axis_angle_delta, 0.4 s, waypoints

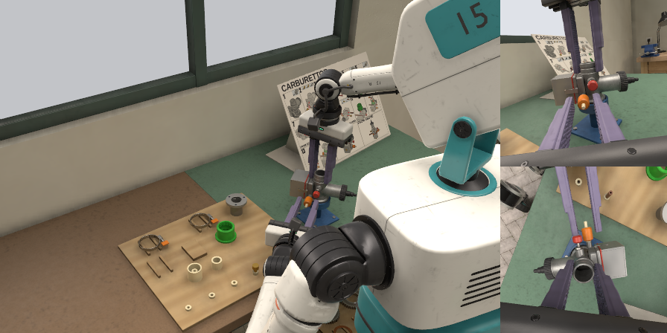R 544 -24 142, 0 0 -100, 85 53 1, 34. L 505 30 89, 77 -64 -2, -64 -77 1, 32. Base. Camera -437 557 914, 78 -30 -55, -36 -93 1

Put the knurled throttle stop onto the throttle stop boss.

right position: 0.1 0.0 0.0; rotation: -0.81 -0.45 -0.37 0.1; gripper: 0.0
left position: -3.5 4.2 0.2; rotation: 0.54 0.84 0.01 9.6; gripper: 2.9
base: 0.0 0.0 0.0
